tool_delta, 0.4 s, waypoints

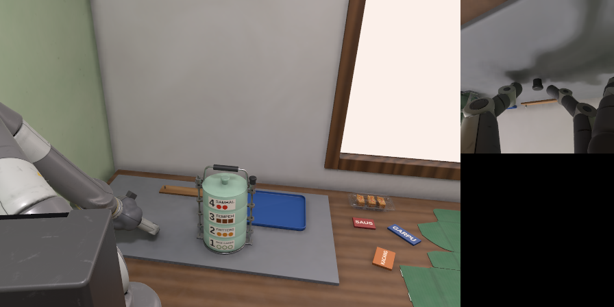R -263 733 941, 28 75 60, -85 -9 51, 45, tips 0 -40 178, 30 123 159, 0 28 178, -30 122 159. Base. Camera 777, 1 45 89, 100 -1 0

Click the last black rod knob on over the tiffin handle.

R486502496520540531490t500510498i500502498m500501500r500503497 B500500500
